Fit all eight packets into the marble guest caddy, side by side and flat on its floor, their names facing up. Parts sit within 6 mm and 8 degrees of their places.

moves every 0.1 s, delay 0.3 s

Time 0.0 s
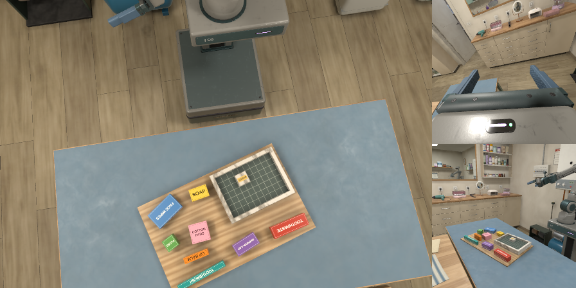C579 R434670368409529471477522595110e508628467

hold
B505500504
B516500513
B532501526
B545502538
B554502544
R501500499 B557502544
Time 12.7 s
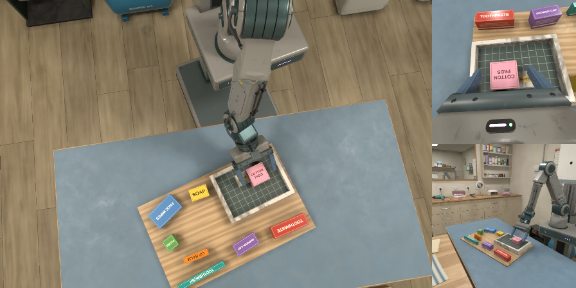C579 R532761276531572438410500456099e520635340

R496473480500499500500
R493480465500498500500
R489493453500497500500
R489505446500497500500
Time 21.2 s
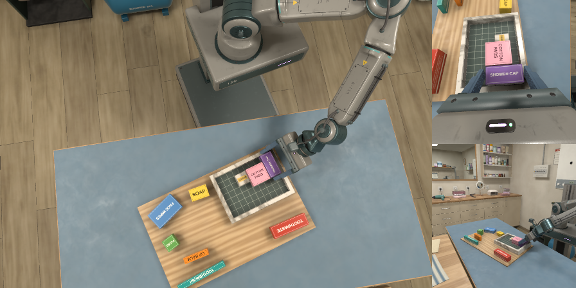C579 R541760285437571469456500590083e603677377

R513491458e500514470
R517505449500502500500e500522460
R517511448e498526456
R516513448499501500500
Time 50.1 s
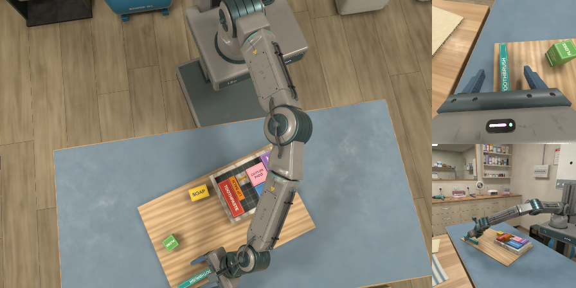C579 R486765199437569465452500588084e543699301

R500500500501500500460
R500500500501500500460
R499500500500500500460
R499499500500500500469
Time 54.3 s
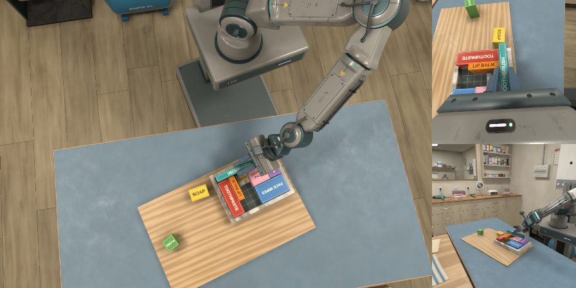C579 R515755281436570468455500590018e590663360

R500506500
R500506500
R500505500
R500505500
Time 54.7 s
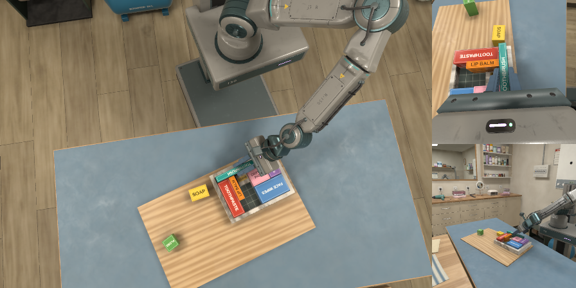C579 R515758281436570468455500590018e590664359

R500505500
R500506500
R500505499
R500504499
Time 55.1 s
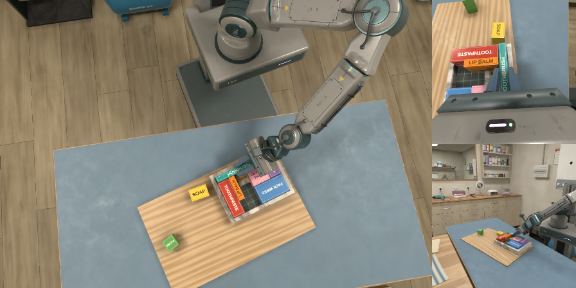C579 R515760281436570468455500590018e591666357

hold
R500501500
hold
hold
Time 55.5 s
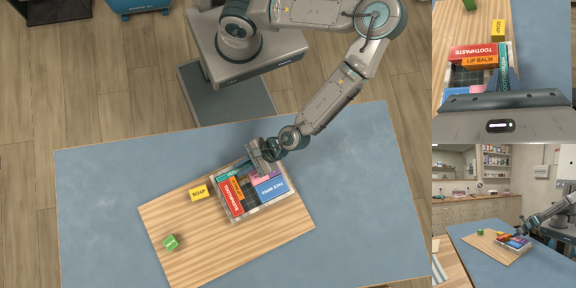C579 R515762280436570468455500590018e591667356

R499500500499500500510
R499500500499500500506
hold
R500495500
R500488501
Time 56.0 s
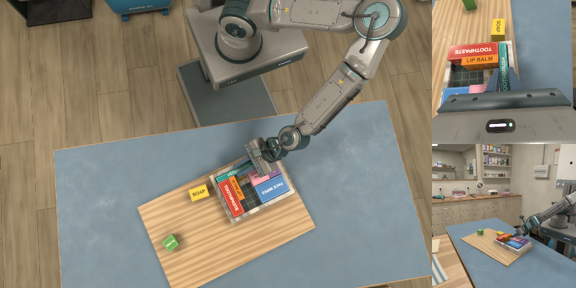C579 R515762280436569467455501589027e591667357

R500488501
R500494500
hold
hold
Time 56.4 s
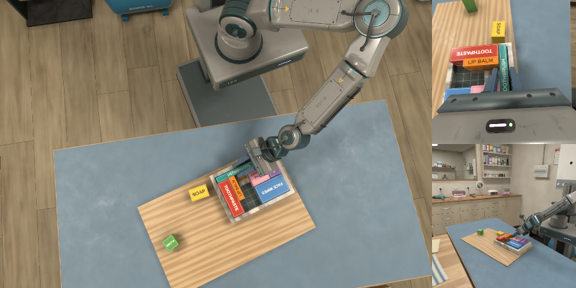C579 R515759281436569467455501590024e590665358

R500498500501500500535
R498492499
R493487496500501500500
R479488488500503499500e489495486
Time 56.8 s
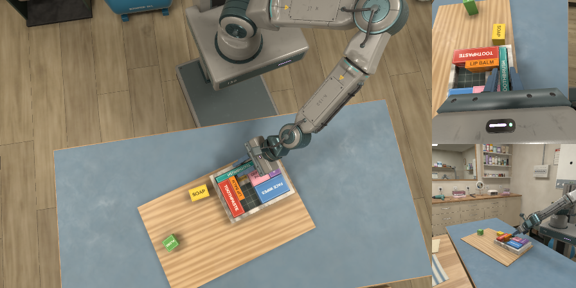C579 R515758280436569468455501590024e590664358

R465494479500504499500e481498468
R455504474500505499500e474501456
R454510474500505499500e471505453
R459512477500504499500e473508458
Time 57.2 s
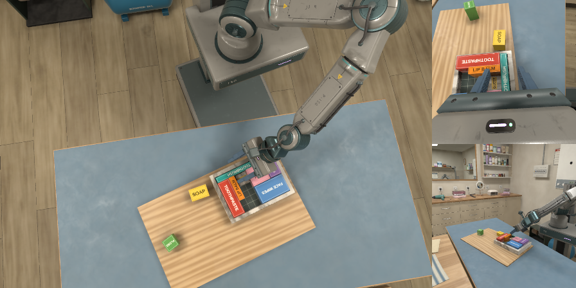C579 R509754277435570470458500591059e585662352

R466512481500503499500e476509466
R477511488500502499500e483508477
R487509493
R495504497
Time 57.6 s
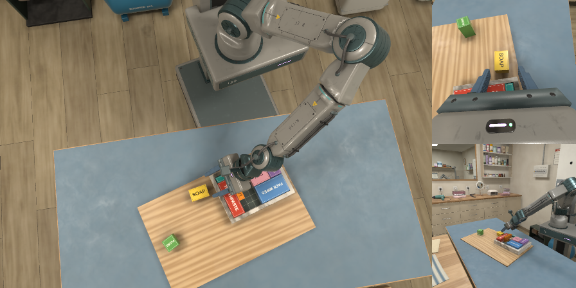C579 R490758266434571475464501593059e573665334

R498501499
hold
hold
hold
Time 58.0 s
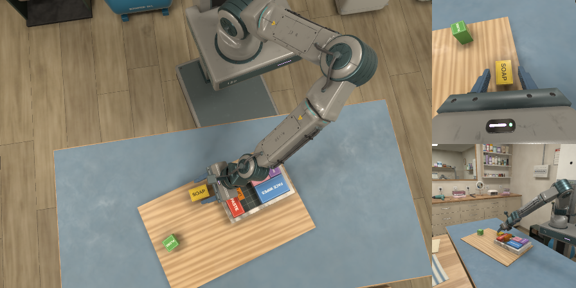C579 R485761263434571475465501594059e571666330

R500502500
R500504499
R499506498
R499506499
R499506500
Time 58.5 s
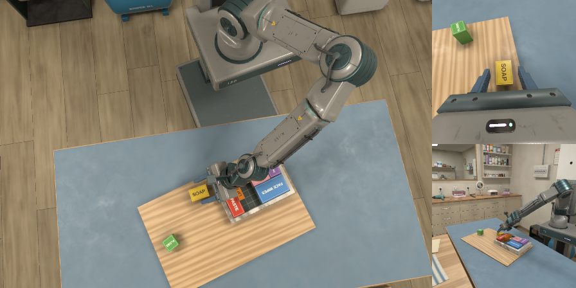C579 R485762263434571475465501594059e571667329

R499505500
R499505499
R499505499
R499505500
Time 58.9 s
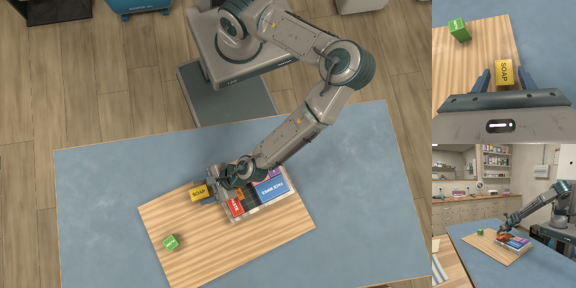C579 R484764263434571475465501594059e571669328

hold
hold
hold
R500500500501501500476
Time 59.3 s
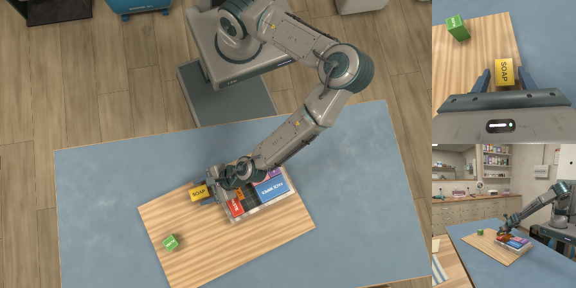C579 R484766263434571475465501594059e571670327

hold
R500500500500500500500
hold
R500496500
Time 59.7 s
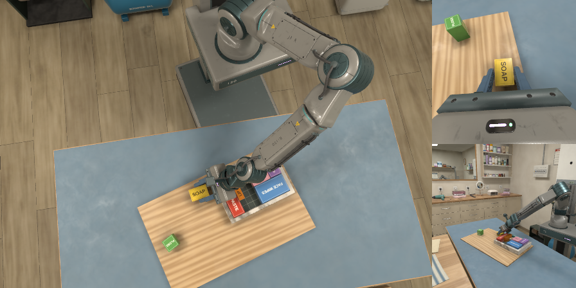C579 R484766263434572477466500594038e570670327

R500487500
R505476499
R515464497500499500500
R529463494500498500500
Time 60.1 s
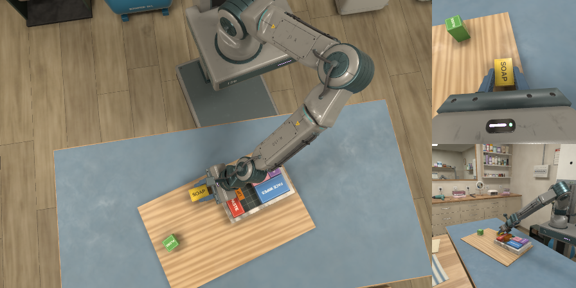C579 R484764263434572476466500594038e570668328

R542472492500497500500
R551484489500496500500e523500524
R556493488500496500500
R554499489500496500500
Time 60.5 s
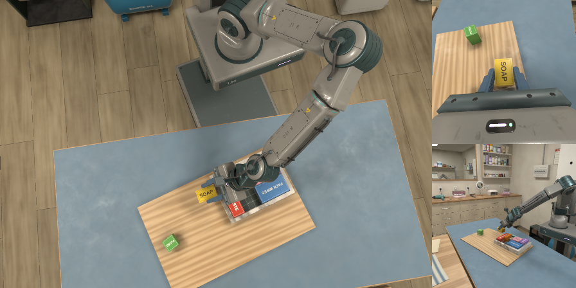C579 R495750261435572474463500593038e573660338

R548503491500497500500
R537504493500497500500
R525505495
R513505498500499500500
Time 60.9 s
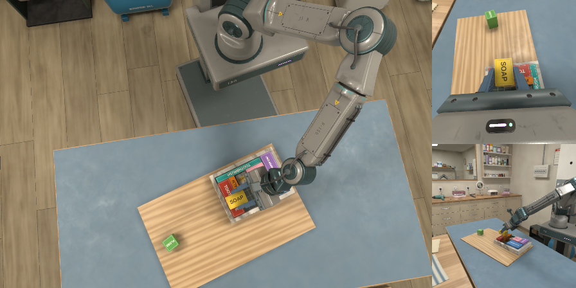C579 R518749256437572471458500591038e583664345

R505503499
hold
hold
hold
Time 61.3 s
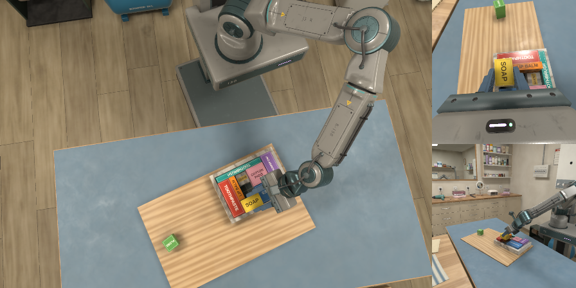C579 R526750255437572469456500590038e585666347

R500501501
R500503502
R500505502
R500506501
R499506500
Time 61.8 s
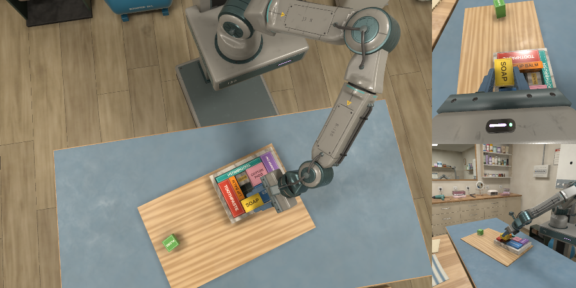C579 R526751255437572469456500590038e585666347

R499505499
R500505500
R500506500
R500506500
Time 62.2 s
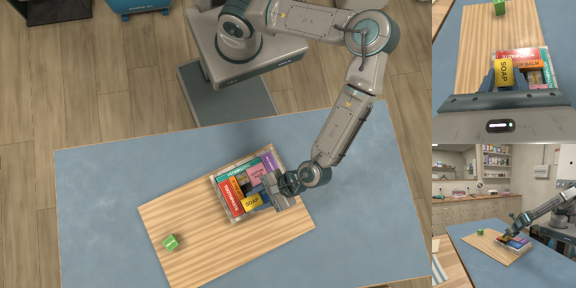C579 R525754255437572470456500590038e586667346

R500505500
R500505500
R500506500
R500506500
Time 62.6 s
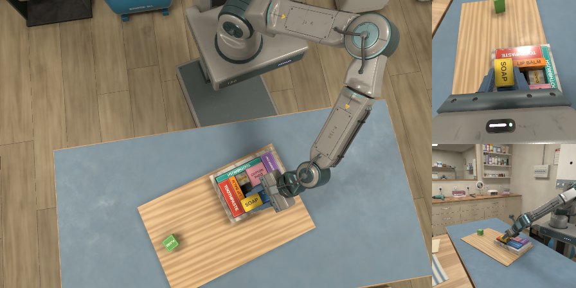C579 R526756255437572469456500590038e586669345

R499505500e504506500
R499505500
R500505500
R501506500
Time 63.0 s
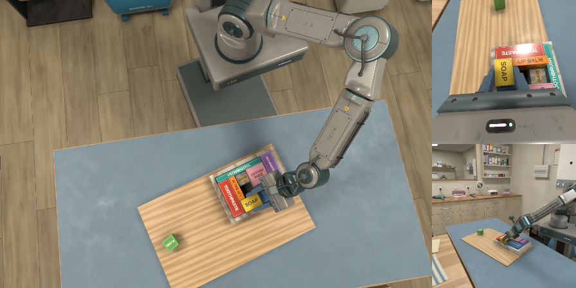C579 R526759255437572469456500590038e587671344

R501506500
R500505500
R500503500
hold
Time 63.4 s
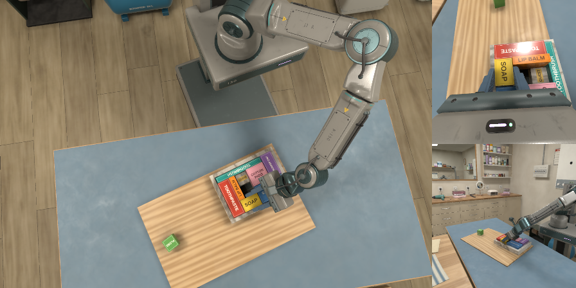C579 R526761255437572469456500590038e588673344

R500500500
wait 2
R500500500500499500521
hold
R500500500500500500500
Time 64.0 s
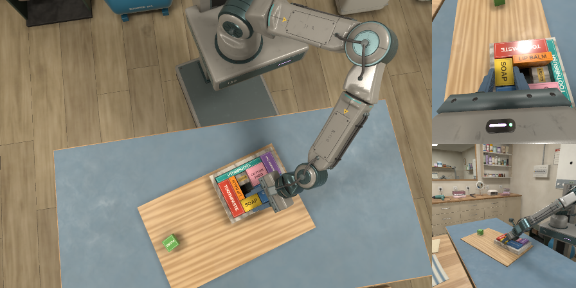C579 R526762255437572469456500590038e588673343

hold
hold
R500492501
R499483500
R489474495500499500500
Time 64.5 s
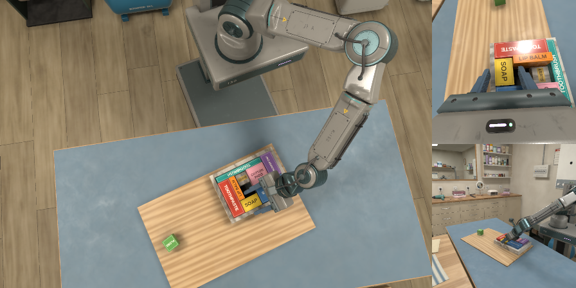C579 R526762255438572469456500590059e588673343

R477471488500498501500
R462480481500496501500
R453492476499495500500
R448500474499495500500e469498469
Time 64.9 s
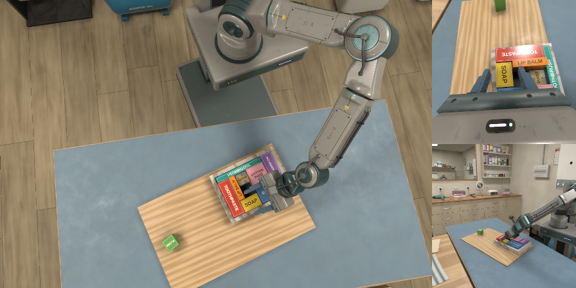C579 R523754254438572468455500589059e583667344

R447504474500495501500
R448505474500495501500
R447505474499495500500
R447506474499494500500
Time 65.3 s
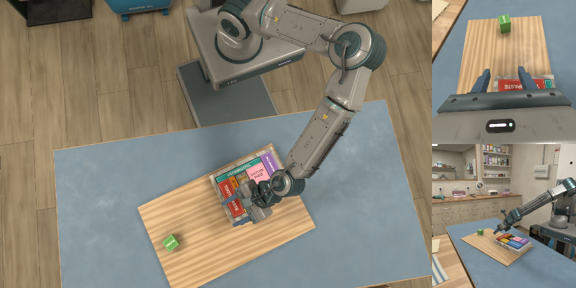C579 R502751244439571464449500586059e570665331

R449506474499494500500
R453506476499495501500
R459506480499496501500
R471507486500497500500
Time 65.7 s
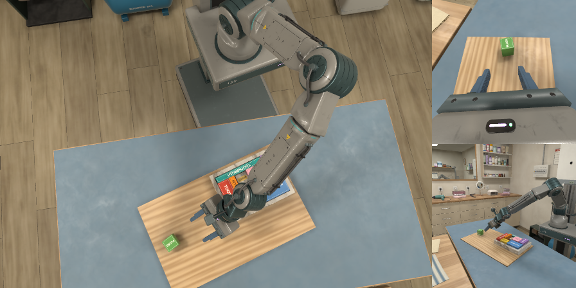C579 R479753232442570459443500582059e551665318

R482507491
R492504495499499500500
hold
hold
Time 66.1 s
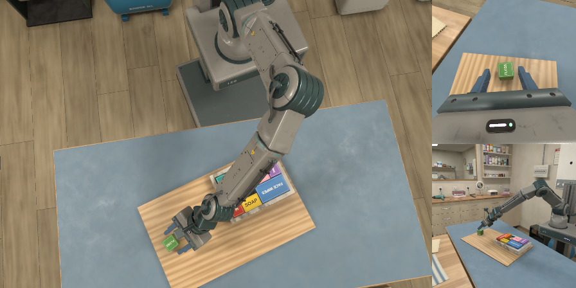C579 R464756224443570456439500579059e538668311

R500500501
hold
R500501500
R499503500
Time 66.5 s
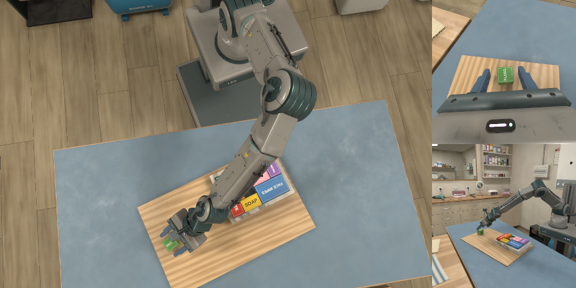C579 R462757224443569455438500579059e538669311

R499505500501500500500
R498506500
R498506500
R499505499
R499505499
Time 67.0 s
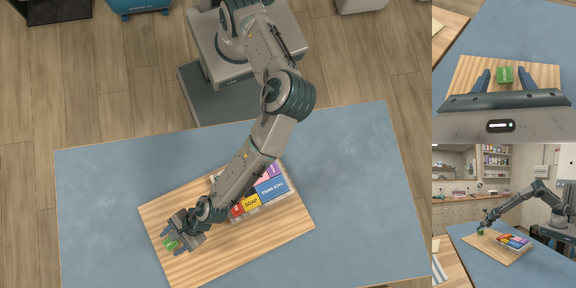C579 R462758224443570456438500579059e537670310

R499505499
R499505499
R499505500
hold
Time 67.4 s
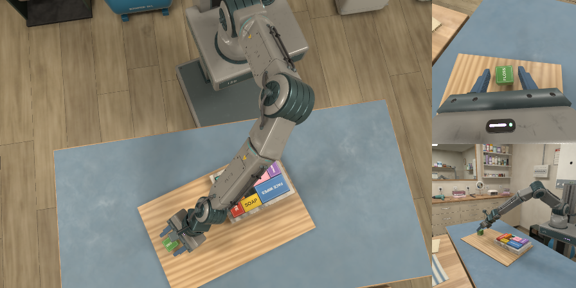C579 R462761223443570456438499579059e537671309

R500501500
hold
hold
R500500500500500500476
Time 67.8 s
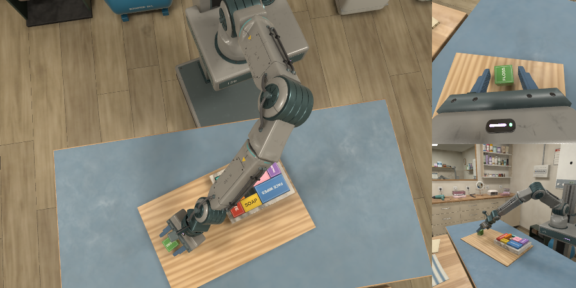C579 R461762223443570456438500579059e537672309

hold
hold
hold
R500497501
R503490502500501500497
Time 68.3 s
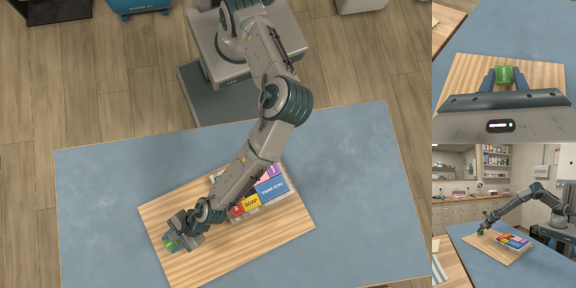C579 R461762223443570456438500579038e537672308

R510482506
R524479516500502500500e527484517
R536479525500503500500
R544482529500505500500
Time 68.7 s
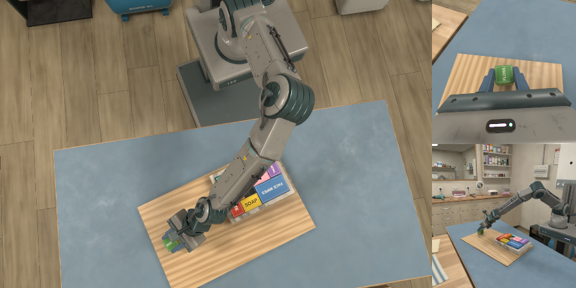C579 R463759224443570456439499579038e538670311

R546486531500505500500
R547489532500505500500
R547490533500505500500
R547491533500505500500e543498536
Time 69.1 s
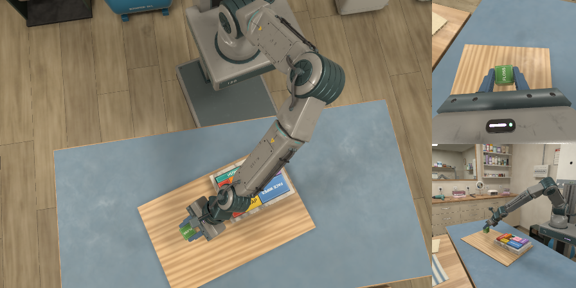C579 R481751236441570459443500582038e556663322

R548492533500505500500
R548492532501505501500
R546493531501505501500
R541496528500505500500
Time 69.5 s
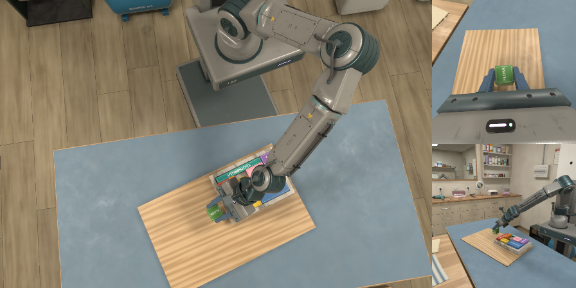C579 R501747250439570463449501586038e574661338

R534500523500504500500
R522505515500503500500
R512507508
hold
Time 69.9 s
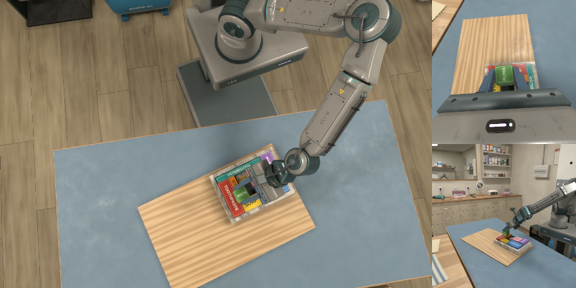C579 R519745263436570467455501589038e585661353

hold
hold
R500500500
hold
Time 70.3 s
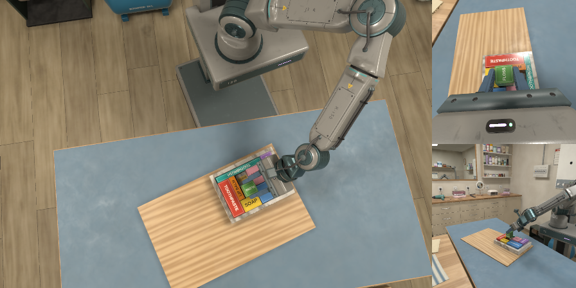C579 R522747265436570468456501590038e587662355

R500502501501500500500
R499504500
R499505500e503505498
R500506500
R501506500
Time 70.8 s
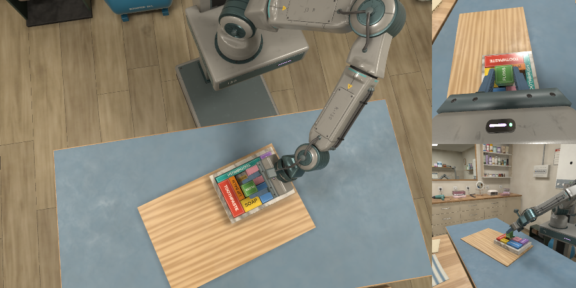C579 R522748265436570469456500590038e587663354

R500506500
R500506500
R500506500
R500505500
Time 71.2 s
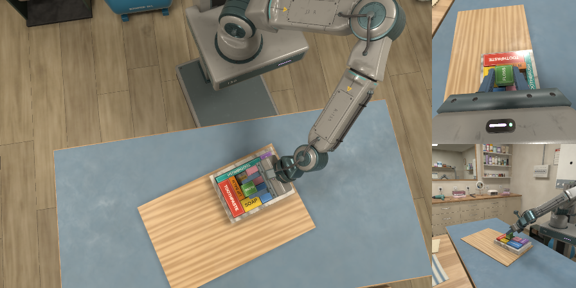C579 R522750265436570469456500590038e588665353

R500505500
R500505501
R499506500
R499506500
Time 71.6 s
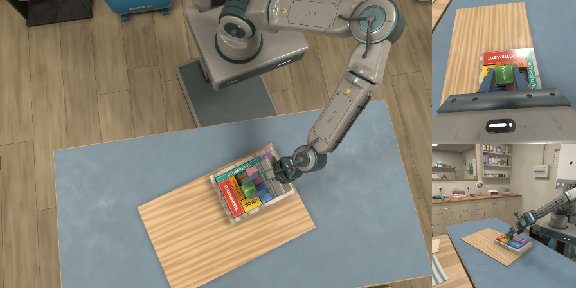C579 R522753265436570469456500590038e589666353

R500506500
R501505501
R501505501
R500506500
